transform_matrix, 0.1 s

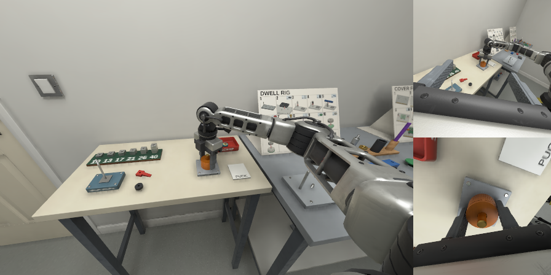R 502 -236 31, 0 1 -100, -98 -21 0, 53. L 431 266 355, 25 -95 -19, -97 -25 -1, 110. Base. Head -27 31. Camera 120 -40 399, 77 -39 -51, -45 -89 0
right matrix: 0.208 -0.978 -0.003 0.502 -0.978 -0.208 0.009 -0.236 -0.009 0.001 -1.000 0.031; gripper: 0.053
left matrix: 0.040 -0.967 0.251 0.431 -0.184 -0.254 -0.950 0.266 0.982 -0.008 -0.188 0.355; gripper: 0.110
base: 0.000 0.000 0.000
head: -0.467 0.534

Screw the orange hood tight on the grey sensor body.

right matrix: -0.056 -0.998 -0.006 0.504 -0.998 0.056 0.002 -0.239 -0.002 0.006 -1.000 0.031; gripper: 0.043
left matrix: 0.041 -0.967 0.250 0.431 -0.184 -0.254 -0.950 0.265 0.982 -0.008 -0.189 0.355
head: -0.465 0.534
